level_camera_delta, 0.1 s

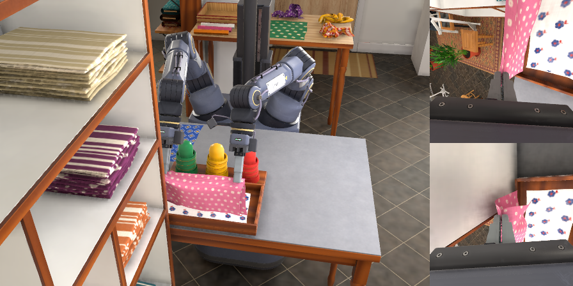R -157 763 1030, -11 84 -52, 17 54 83, 2. L 50 763 985, -11 84 -53, 18 54 82, 2. Base. Camera 940, -1 55 84, 100 2 0

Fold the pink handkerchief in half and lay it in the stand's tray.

R500517497497500501498 L500516497498500501498 B500500500
